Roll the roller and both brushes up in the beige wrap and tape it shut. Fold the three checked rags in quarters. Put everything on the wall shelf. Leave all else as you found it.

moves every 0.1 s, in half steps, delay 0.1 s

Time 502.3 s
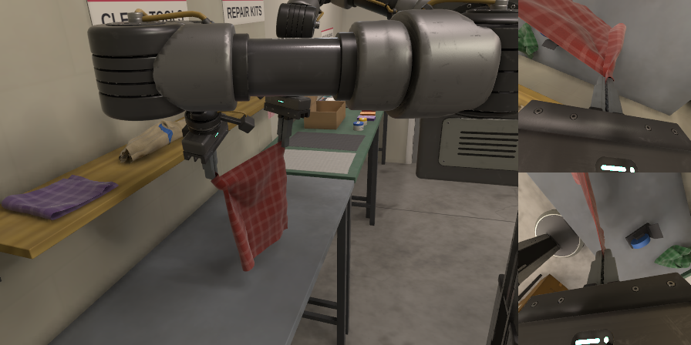C522 R509578484486599500428490569002e542481533 L468578442495594534458529414002e467510358

L497498495495552522500
L497498495494564525500
L497500497493574529500
L495500496492580531500
L495500496492580531500
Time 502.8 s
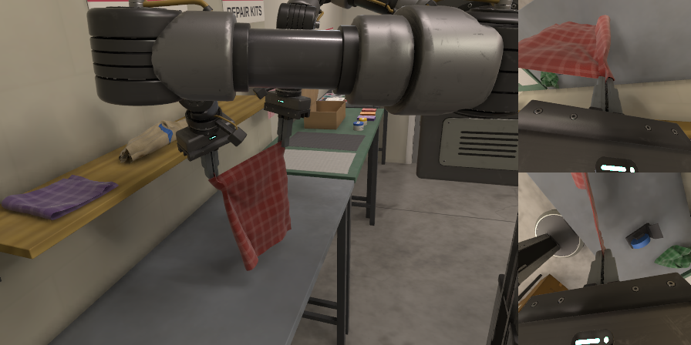C522 R509578484486599500428490569002e542480533 L468578442495594534412511454002e467506358

L497500495494580532500
L497500495494582532500e503480503
L497500495492580531500
L497498497493578529500
L496498499494578530500
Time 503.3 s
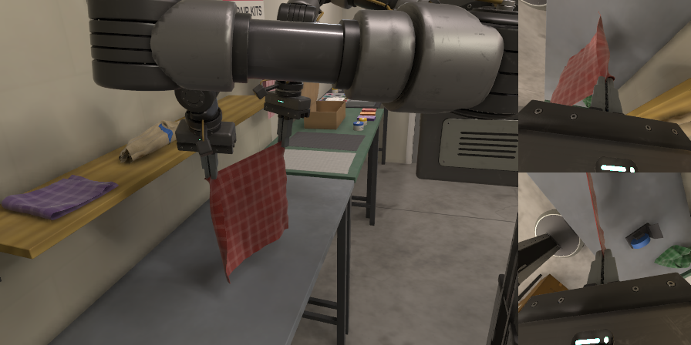C522 R509578484486599500428490569002e542481533 L468578441495594533405485526002e468503359

L496500499494580532500
L497500497494582532500
L499498497494582530500
L501498498495580528500
L501500498494580530500
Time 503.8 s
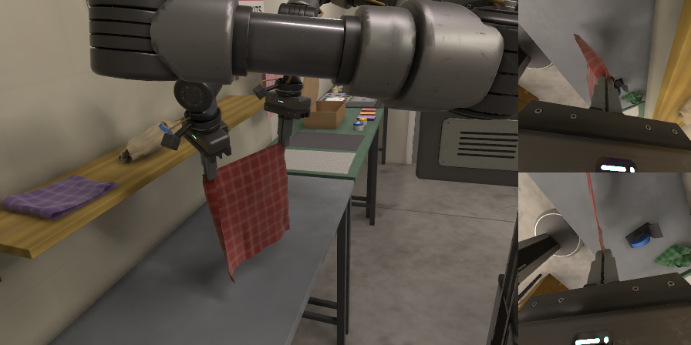C522 R509578484486599500428490569002e542480533 L468578441494594533455468583002e468500359

L500500500495578528500
L501498503495578528500
L500498500495580528500
L500500500495580528500e503482503
L500500500495580528500
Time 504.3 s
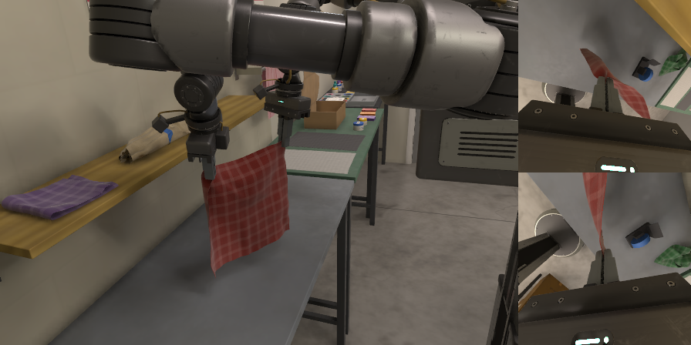C522 R509578484486599500428490569002e542480533 L467578441494594533532470590002e469497359

L501500498495578528500
L501500498495578528500
L500498500495580528500
L502498501495580528500
L500500500495580528500e504484506
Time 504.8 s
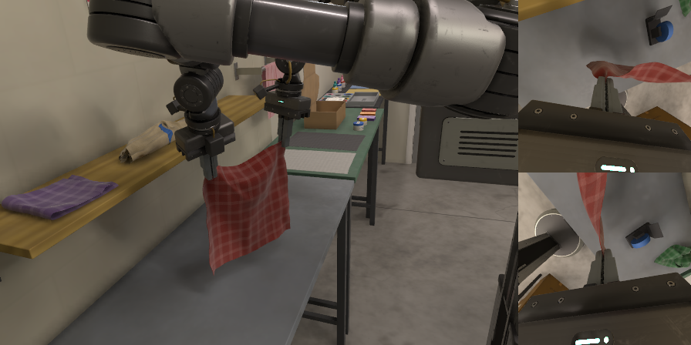C522 R509578484486599500428490569002e542480533 L468578441494594533589490544002e469494360

L500500500495580528500
L502500501495578528500
L502498501495578528500
L500498500495578528500e505482504
L501500498496570524500
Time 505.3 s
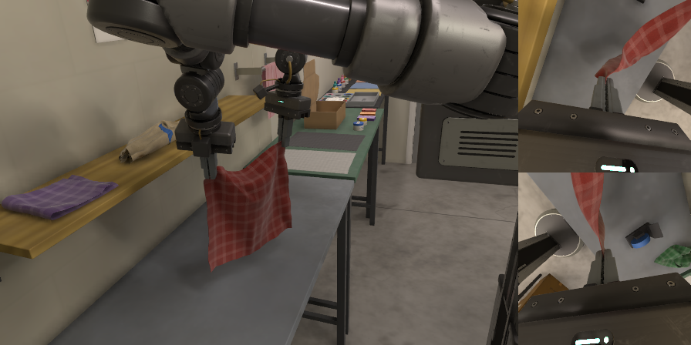C522 R509578484486599500428490569002e542480533 L468578441493594533595516472002e470490361

L500500500496560520500
L500500500497546516500
L500500500498532512500
L500500500498516506500
hold
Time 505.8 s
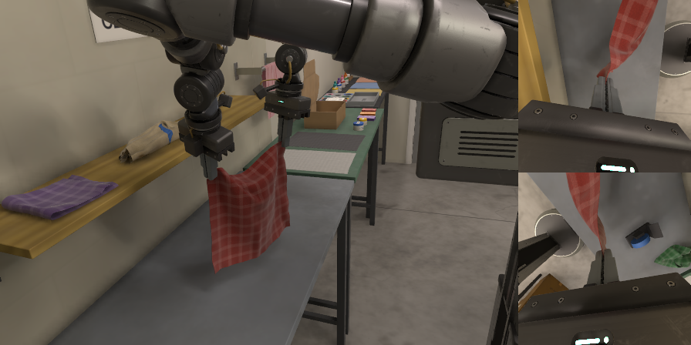C522 R509578484486599500428490569002e542480533 L468578441494594533575526439002e471488362

hold
hold
hold
hold
hold
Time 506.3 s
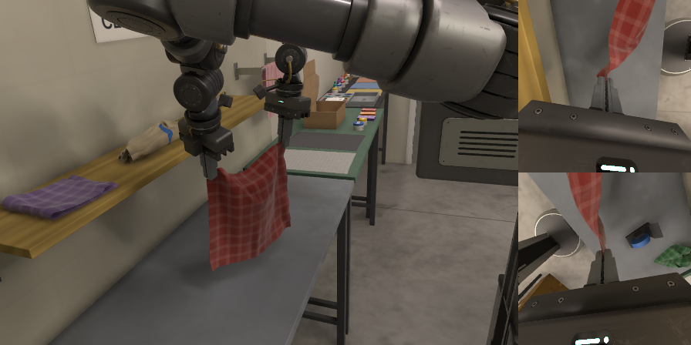C522 R509578484486599500428490569002e542480533 L467578441494594533575526439002e471488362

hold
hold
hold
hold
hold
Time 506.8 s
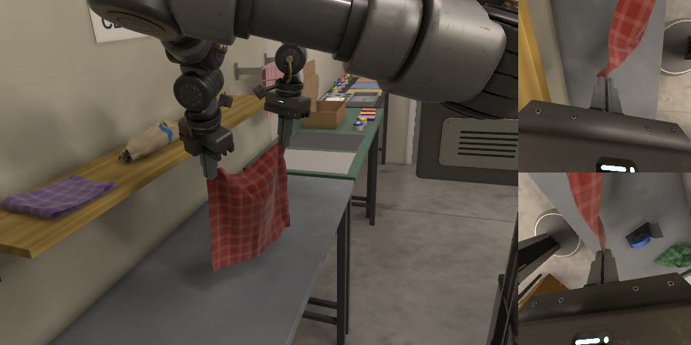C522 R509578484486599500428490569002e542480533 L467578441494594532575526439002e471488362

hold
hold
hold
hold
hold
hold
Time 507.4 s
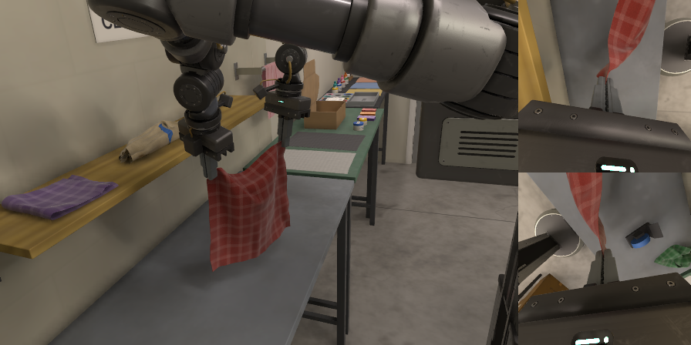C522 R509578484486599500428490569002e542480533 L467578441494594532575526439002e471488362

hold
hold
hold
hold
R497502503 L494502500501502504500
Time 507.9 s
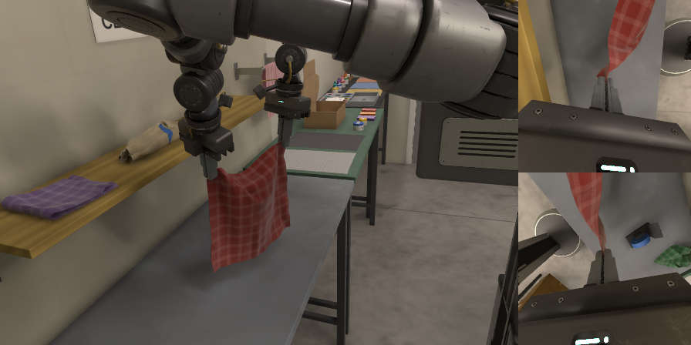C522 R509578484486599500428490569002e542480533 L467578441494594533575526439002e471488362

R491506508502500501500 L485506499501502509500
R483510513 L474512502502502513500
R477514520503500503500 L463516503501504515500
R474518521503502503500 L461518504501504517500
R474518521503502503500 L460518506502502520500
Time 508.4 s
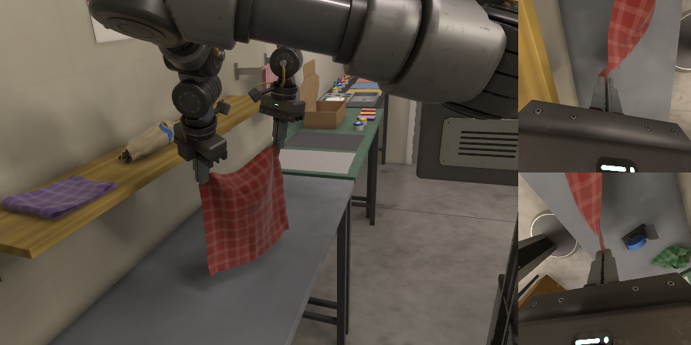C522 R505582488485599502429488569002e541483534 L460582442484593534569535437002e470490363

R475518524 L463520511504502520500
R477522524504500501500 L468522513505500518500e497516516
R480526523 L474524517505498516500e497518516
R481526521 L477526518506498515500e496524513
R491530510499500497500 L489532507503498509500e495526509
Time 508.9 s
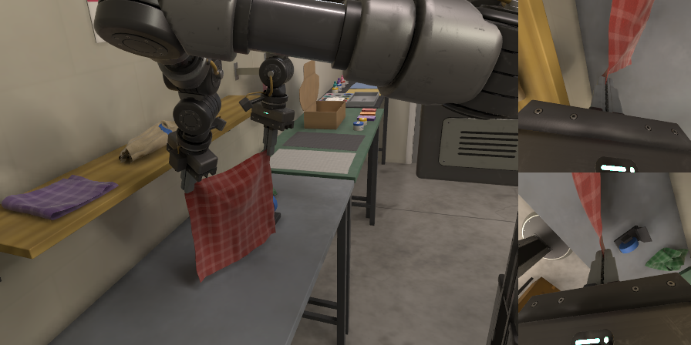C522 R498588494484599504429486569002e540489535 L452588445469588537563548439002e469495366

R503534497497500495500 L503532497501498504500
R515532486496500494500 L515530486496500499500
R521528480496500494500 L521530480495500496500
R525526476495500496500 L525528476494500494500
R525528476495500496500 L525528476492500491500
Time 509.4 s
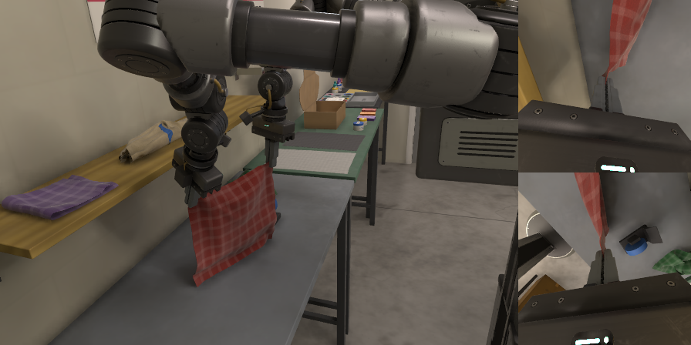C522 R502596491489599500428492569002e538495535 L455596442470589534564545438002e468500367

R524526478495500496500 L522528478492500491500
R524526478496500494500 L522528478492500493500
R523528476496500494500 L524526478492500493500
R523528476496500494500 L524526478492500491500
R525526476495500496500 L525528476492500491500
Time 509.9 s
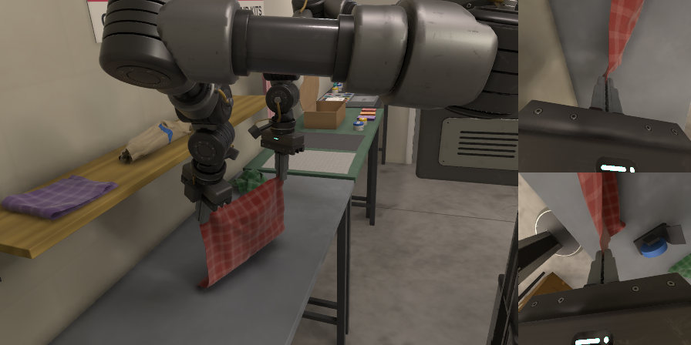C522 R508604485494600496428498569002e535502534 L461604436477593527567536435002e468503367

R524526478497500497500e492516493 L523526476492500493500
R524526478497500497500 L522526478492500493500
R522526478495500496500 L524528478492500491500
R524528478495502496500 L525528476492500491500
R524528478497500497500 L522528478492500491500
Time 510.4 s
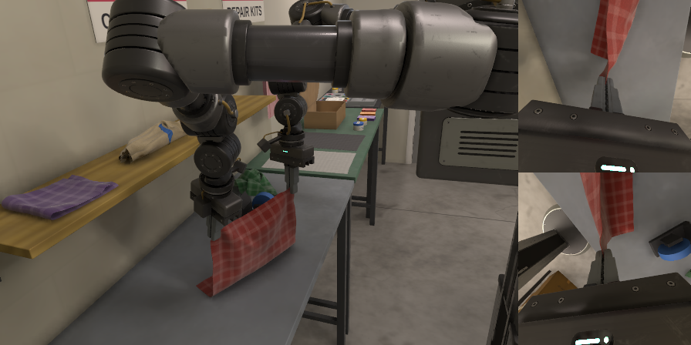C522 R515611479497600493428503569002e533508532 L468611430484596521569526433002e467507367

R524528478497500497500 L521528480492500493500
R522528478497500497500 L522528478494500494500e497532495
R521530480497500497500 L522528478494500494500e497534489
R519530479497500497500 L522530478492500491500
R522528478497500497500 L521530480492500491500
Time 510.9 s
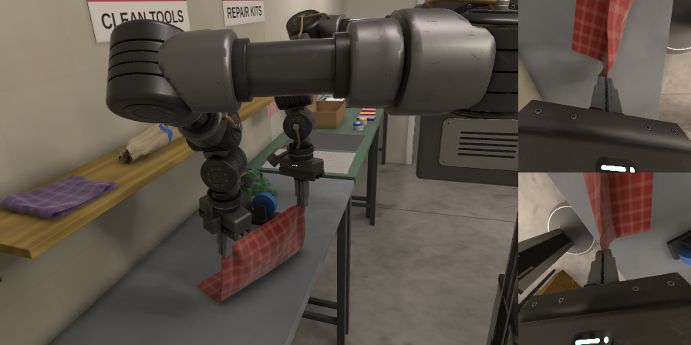C522 R521619473500599490428507569002e532516530 L473619424490598514571517432002e467514366

R521528480 L521530480492500493500
R521528480499500497500 L521528480494500494500
R521528480497500497500 L521526480494500494500
R516522484 L516522484496500494500
R512514489 L509514490497500497500
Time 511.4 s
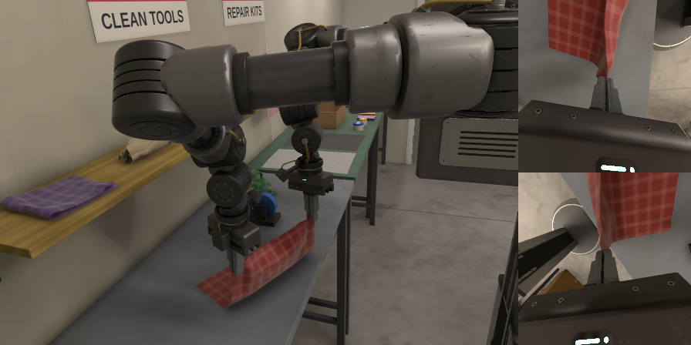C522 R526627468502599488428510569002e530524527 L479627419496600509572509431002e467519367

R506506496 L506506496
hold
hold
hold
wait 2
R500506500499502497500 L497504501496502499500
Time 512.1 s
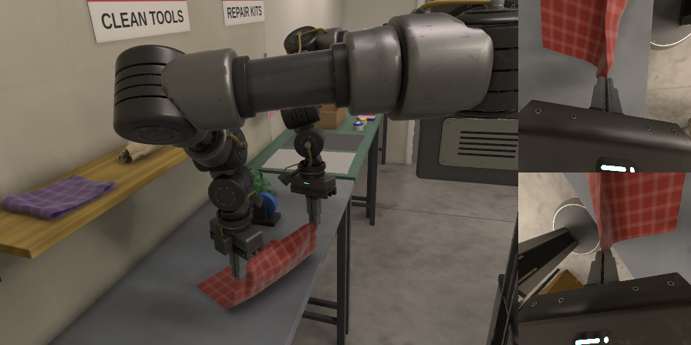C522 R527627467502599488428510569002e530525527 L480628418497600508572508431002e467520367

R501512503497504495500 L496510505491504501500
R501520504498506493500 L492518510485504501500e507516544
R500526506498506493500 L487522515480506504500e510530552
R492522512497504495500 L481520519482504503500e511524550
R484512518496502494500 L479514520487502502500
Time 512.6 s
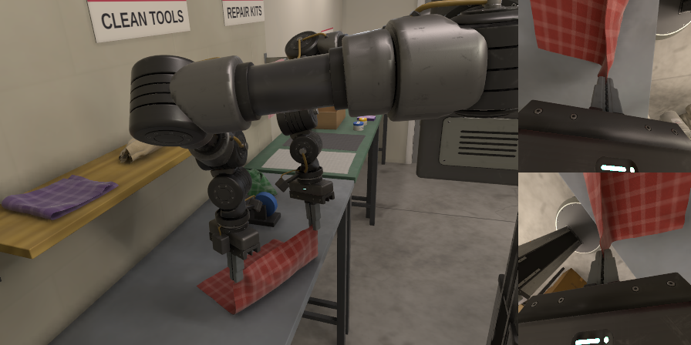C522 R526633469506599486432515572002e531529528 L476632421496600495569500428002e469525378

R481506521496502494500 L478506522491502501500
R480504523497500495500 L477504524493500502500
R480504523497500495500 L475504525493500502500
R480506523 L477506524493500502500
R479510525499500497500 L477510524495500503500
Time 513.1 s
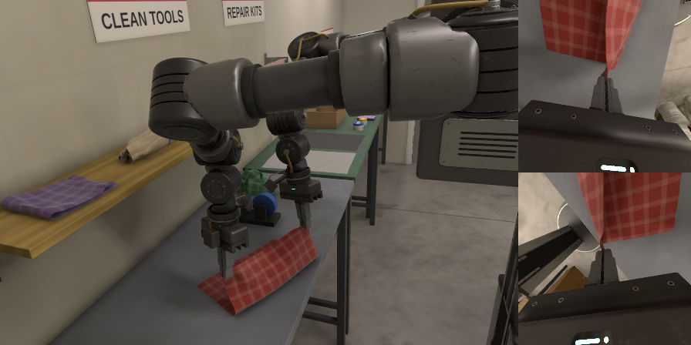C522 R520634475511598483433520572002e533529531 L470634428494599488569495427002e472526389

R479514525e500498500 L477514524
R480516523503500499500 L478516522501502504500e510522520
R481518521504500501500 L479520520e510532514
R481522519506498502500 L481522521501500504500e513532519
R481522521506500502500 L481522521501500504500
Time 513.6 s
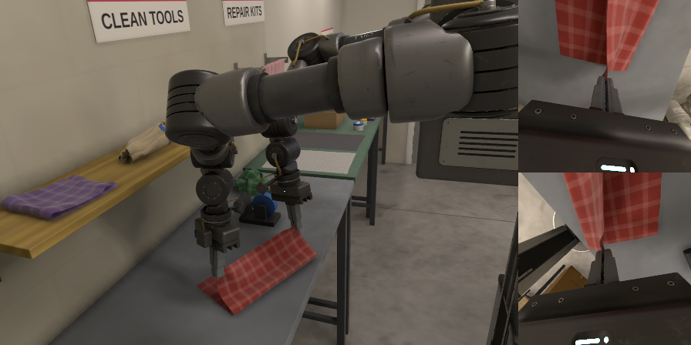C522 R515639481511598486433518572002e533530530 L464639434491599487569496427002e476533395

R482522524506500502500 L482522524501500504500
R482522524 L480522523501500504500
R481522521505500504500 L482522522503500505500
R481522519507500504500e503520497 L481522519503500505500
R481522519507500504500e505528497 L481522519504500506500
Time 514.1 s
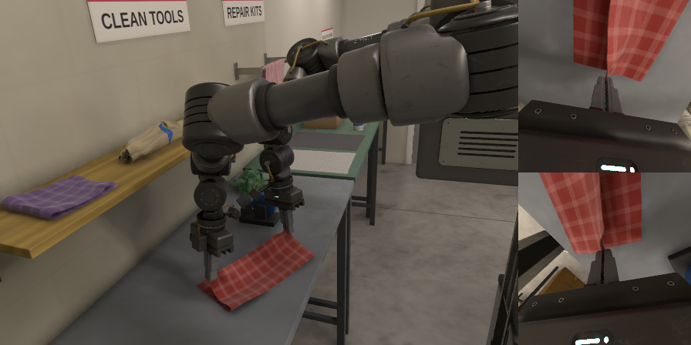C522 R509645487509599490432513572002e532534528 L459645440488599488569500427002e480538402

R481522521506500506500e506526500 L481524519504500506500
R483524520506500506500e508526501 L481524521504500506500
R482524522508500507500e507528498 L482524522506500506500
R482524522508500507500e504522495 L480522523506500506500
R482522517506500506500e502518494 L481524519505500504500
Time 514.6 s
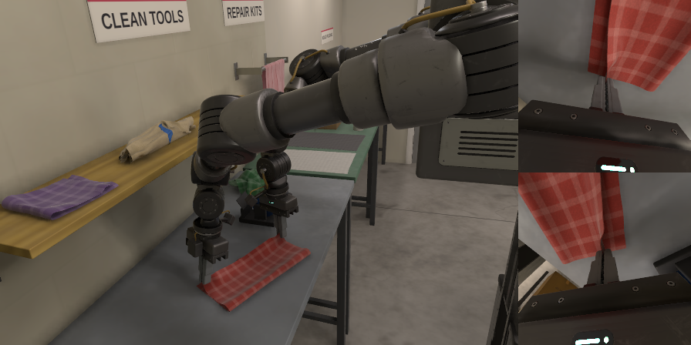C522 R504652493504600497432505573002e534541527 L454652445483598493569507428002e485545406

R486516512504500506500 L485518514505500504500
R491510510504500506500 L492512510
R496506505 L496504505501500503500
hold
hold
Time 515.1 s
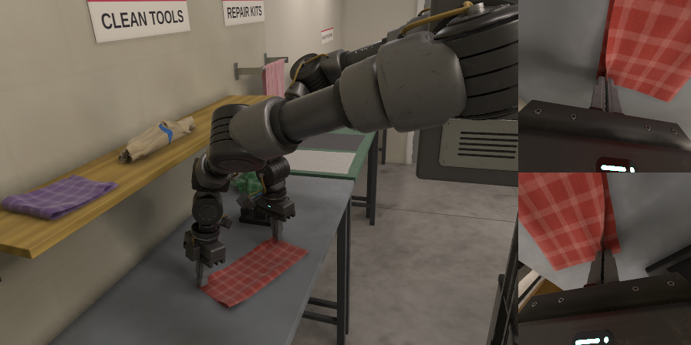C522 R502654495500600500431500573002e534543527 L451654448481598495568510428002e487548409

hold
hold
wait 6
R499502504504500501500
R496502505508498502500
R494500506513496504500
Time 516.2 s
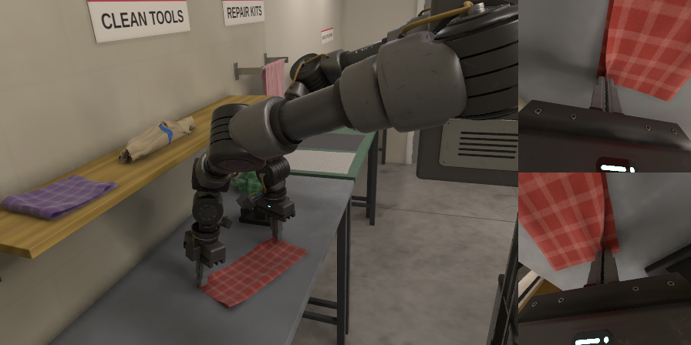C522 R502654495499600502431498572002e534543526 L451654448481598495568510428002e487548408

R491500510517496506500
R491500510515496505500
R494500506511496504500
hold
hold
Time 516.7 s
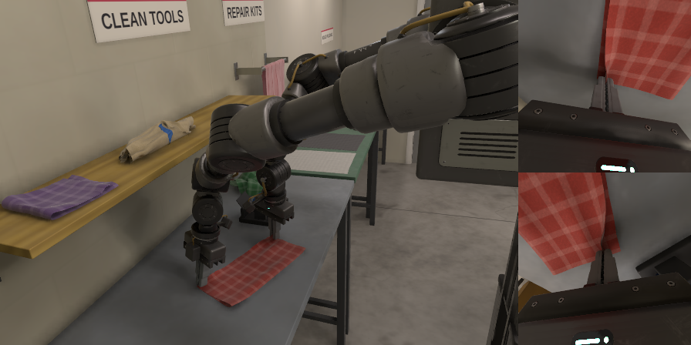C522 R500654497496599513429488569002e531542522 L451654448481598495568510428002e487548408

hold
hold
R497498501500500500518 L497500501500500500518
R497498503 L494498504
R496496505
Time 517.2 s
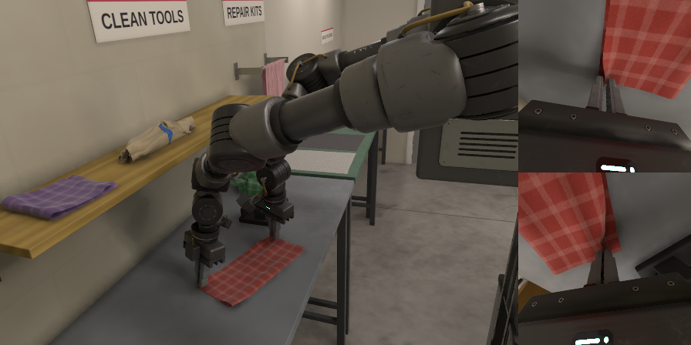C522 R499654497496599512429488569008e531542522 L451654448481598495569510428020e488548409

R497496503 L499498504
R497496503 L497496501
L497496501
R497498501 L497498501
R497496501500502500504 L497498501502500501504
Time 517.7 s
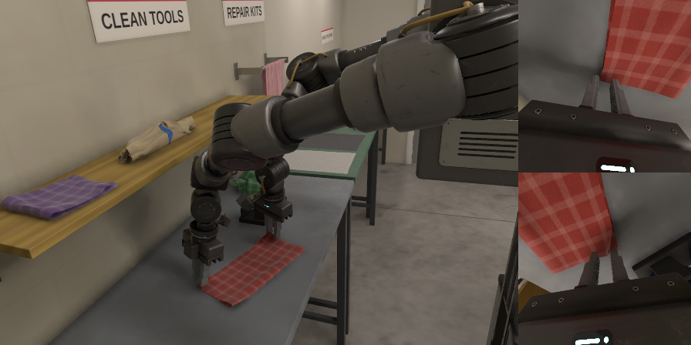C522 R499653498496599512429488569020e531541522 L450653449481598495568510428020e488548410

R498486499500504500500 L500490500502498501500
R499476497499506502510 L503478497504494499509
R498464493497516501500 L514466496509484499500
R499458491496526501500 L523458493513476498500
R499464489496534501500 L532462492515472499500
